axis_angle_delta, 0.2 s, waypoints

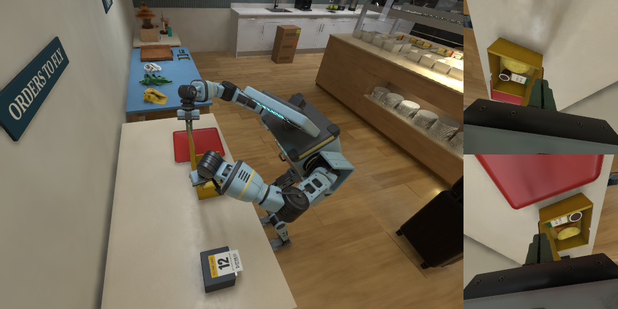R 620 -188 197, 9 40 -91, -98 18 -2, 2. L 624 159 193, 8 -40 -91, 99 17 1, 2. Base. Camera 712 734 893, -25 -69 -68, -95 30 5

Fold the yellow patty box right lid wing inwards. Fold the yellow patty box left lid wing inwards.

right position: -1.2 0.4 0.0; rotation: 0.04 -0.07 -1.00 8.5; gripper: 0.0
left position: -1.2 -0.4 0.0; rotation: -0.02 -0.06 1.00 8.5; gripper: 0.0
base: 0.0 0.0 0.0
